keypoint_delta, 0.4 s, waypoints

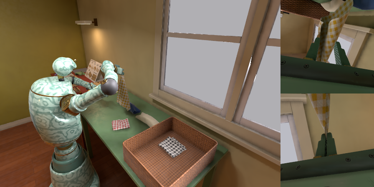R -150 383 1199, 40 47 78, -89 1 46, 2. L -300 617 1277, 86 20 -46, 47 0 88, 36. Base. Camera 819, 0 43 90, 100 0 0

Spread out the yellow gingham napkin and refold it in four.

R514500500461500520466500510 L500500500 B500501500
